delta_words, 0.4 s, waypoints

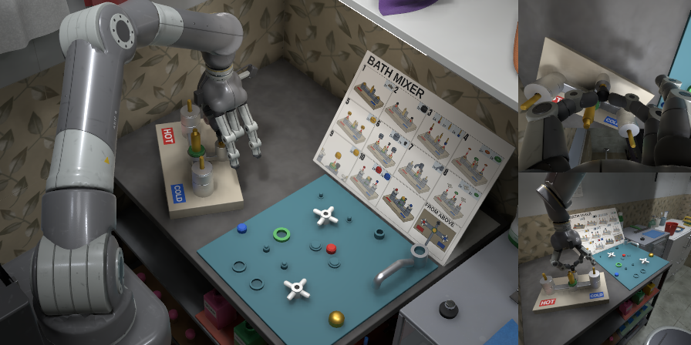R -84 1233 1370, 0 100 0, 60 0 -80, 15, tips 0 -23 158, 30 94 176, 0 16 161, -30 94 176. Base. Camera 1343, 0 71 71, 100 0 0

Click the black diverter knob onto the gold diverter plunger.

R down 6 close 15t500513493i500501500m500481489r500502500 B500500500
